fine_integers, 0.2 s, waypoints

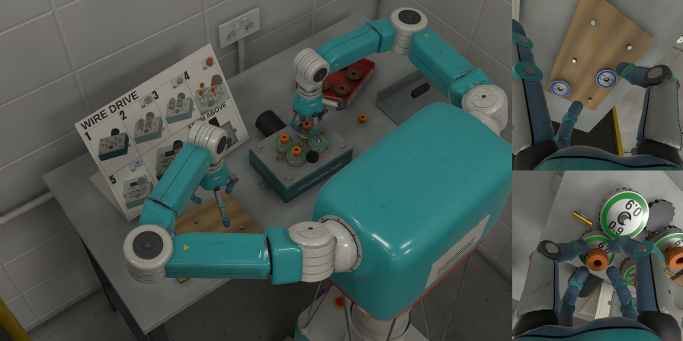R 409 -70 118, 0 0 -100, 30 95 0, 36, tips 0 -25 124, 25 0 123, 0 25 123, -25 0 123. L 378 273 149, 1 0 -100, -33 -94 0, 60, tips 0 36 123, 90 0 114, 0 -37 123, -96 0 109. Base. Camera -376 769 1453, 46 -38 -80, -66 -75 -1
40908,-7049,11781,-4797,-31033,-9,3623,0,-2482,12353,2511,0,12295,0,2481,12344,-2453,0,12322,37782,27252,14897,-30973,5252,-153,5954,0,3632,12295,9015,0,11371,0,-3662,12276,-9614,0,10867,0,0,0

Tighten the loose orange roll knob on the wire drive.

40853,-7057,11743,-5134,-30970,-6,2647,0,-1932,12353,2111,0,12295,0,1931,12344,-2003,0,12322,37783,27252,14898,-30972,5253,-154,5959,0,3643,12219,9461,0,10974,0,-3638,12297,-9609,0,10878,-2,0,0
